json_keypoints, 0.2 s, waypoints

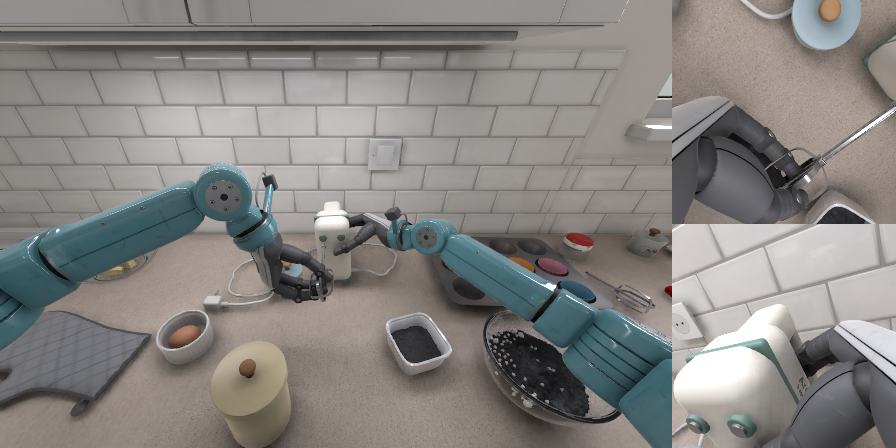R 669 -7 116, 0 88 -47, 100 0 0, 81, tips 16 0 125, 21 96 127, 4 94 125. L 494 25 146, 6 -88 -47, 5 -46 88, 5, tips 14 -34 124, 21 -56 125, 3 -53 124. Base. Head 0 31. Camera 160 0 468, 85 0 -52, 0 -100 0
{"right": {"points": [669.4, -113.0, 171.9, 619.1, -7.0, 115.6, 719.8, -6.9, 115.9], "thumb": [15.6, -0.3, 125.0], "index": [20.9, 96.5, 126.8], "middle": [4.2, 94.3, 125.5]}, "left": {"points": [486.3, 130.8, 201.7, 494.4, 19.1, 156.9, 493.1, 30.9, 134.4], "thumb": [14.4, -34.5, 123.8], "index": [20.6, -56.3, 124.9], "middle": [3.4, -53.4, 124.2]}, "base": [0.0, 0.0, 0.000], "head": [0.002, 0.548]}

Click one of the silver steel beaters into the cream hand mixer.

{"right": {"points": [670.2, -112.0, 171.0, 623.6, -6.3, 114.6, 716.2, -5.9, 114.8], "thumb": [14.6, 8.7, 126.0], "index": [20.9, 90.5, 127.8], "middle": [4.2, 93.3, 125.5]}, "left": {"points": [486.6, 131.3, 201.6, 494.6, 20.8, 154.4, 493.5, 30.0, 136.7], "thumb": [16.0, -47.0, 120.5], "index": [20.1, -46.6, 121.6], "middle": [4.0, -48.7, 121.7]}, "base": [0.2, 0.0, 0.000]}
